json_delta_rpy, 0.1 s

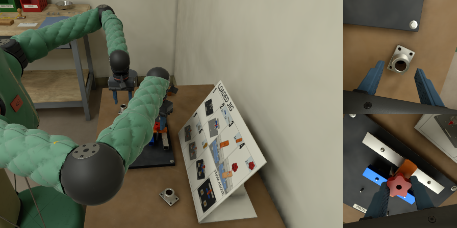R 674 -156 86, 0 0 -100, 69 -72 0, 38. L 555 70 59, 0 0 -100, -98 21 0, 54. Camera 518 -959 764, 20 77 -61, 97 -22 4

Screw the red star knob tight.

{"right": {"position": {"x": 0.3, "y": -0.5, "z": 0.0}, "rotation": {"roll": 0.0, "pitch": 0.0, "yaw": -8.8}, "grip": 0.25}}
